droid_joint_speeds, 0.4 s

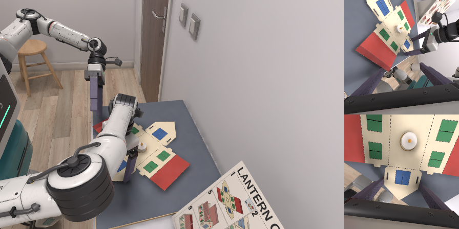R joints 102 6 -107 86 -69 84 40, 398 -10 26, -17 -12 -98, 58 -82 0, 121. L joints 119 82 -125 118 -41 63 15, 346 197 111, -6 -76 -64, -5 -64 77, 128. Torso joints 249. Camera 412 -449 679, 26 70 -67, 96 -24 13

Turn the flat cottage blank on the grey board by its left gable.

[0.00, 0.03, 0.00, -0.01, -0.05, 0.05, -0.26, 0.10, 0.00, 0.00, 0.00, 0.00, 0.00, 0.00, 0.00, 0.00, 0.000]
